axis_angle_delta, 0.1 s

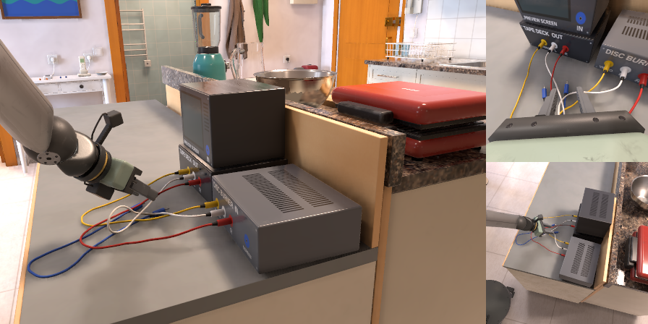R 505 -460 68, 39 -65 -65, -86 -51 0, 37. Base. Camera -258 -346 370, 87 -38 -31, -41 -91 -2

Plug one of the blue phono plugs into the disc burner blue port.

position: -0.4 0.5 -0.7; rotation: 0.20 0.01 0.98 2.5
base: 0.0 0.0 0.0
